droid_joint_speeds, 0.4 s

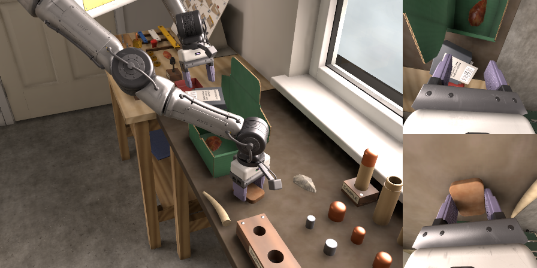R joints 56 3 -53 24 45 -71 35, 656 -163 14, 0 0 -100, -32 -95 0, 53. L joints 20 17 -47 127 20 -110 20, 375 53 169, 28 -13 -95, -60 -79 -7, 65. Torso joints 410. Base. Camera 952 -883 738, -43 70 -58, 86 52 -1

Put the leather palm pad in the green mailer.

[-0.07, 0.27, 0.03, 0.77, -0.03, -0.44, 0.34, 0.52, 0.00, 0.00, 0.00, 0.00, 0.00, 0.00, 0.00, 0.30, 0.000, 0.000, 0.000, 0.000]
